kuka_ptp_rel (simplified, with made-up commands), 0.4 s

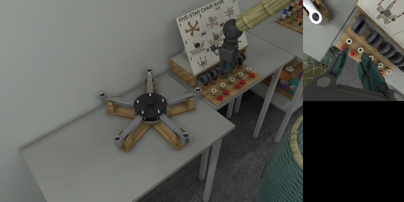R joints 169 30 -10 125 -41 -44 11, 543 -429 146, 1 0 -100, 5 -100 0, 38. Torso joints 532. Camera 192 629 1033, 43 -56 -71, -82 -57 -4

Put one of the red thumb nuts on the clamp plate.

PTP_REL {A1 -5.93, A2 -3.19, A3 1.78, A4 3.95, A5 -1.34, A6 8.32, A7 5.59}
